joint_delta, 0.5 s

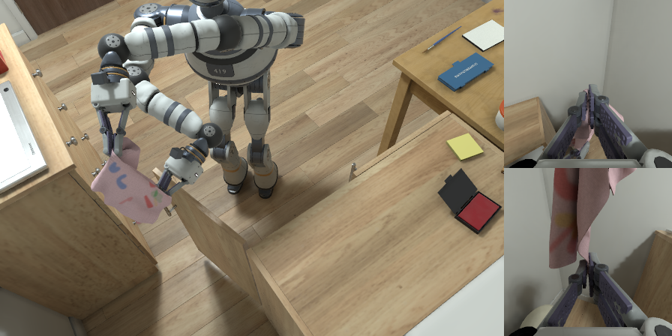R joints 114 -5 71 70 24 96 106, 625 -27 976, 89 -43 -14, -44 -90 0, 1. L joints 144 -19 73 36 68 75 71, 617 -46 1206, 92 24 -31, 25 -97 0, 3. Torso joints 410. Camera 1015 395 1866, -50 -19 -84, -20 97 -10

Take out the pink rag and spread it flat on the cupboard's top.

R529512494524526496425499 L510563501605495491532502
